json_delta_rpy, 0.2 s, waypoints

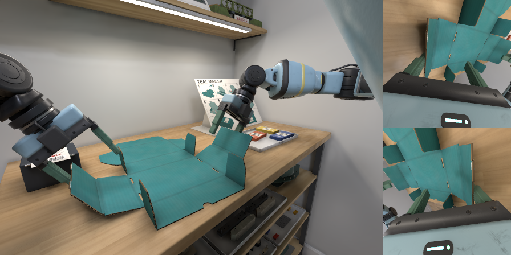R 493 -235 909, 10 53 -84, -15 -83 -54, 91. L 560 124 911, -10 -54 -84, -16 -82 55, 91. Base. Camera 166 203 1086, 71 -65 -26, -68 -73 -1

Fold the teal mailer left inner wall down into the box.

{"right": {"position": {"x": 4.1, "y": 18.6, "z": 20.0}, "rotation": {"roll": 0.0, "pitch": 0.1, "yaw": 0.0}, "grip": 0.73}, "left": {"position": {"x": -4.3, "y": -19.5, "z": 20.0}, "grip": 0.72}, "base": {"forward": -0.1, "left": 0.0, "turn_left": 0.0}}
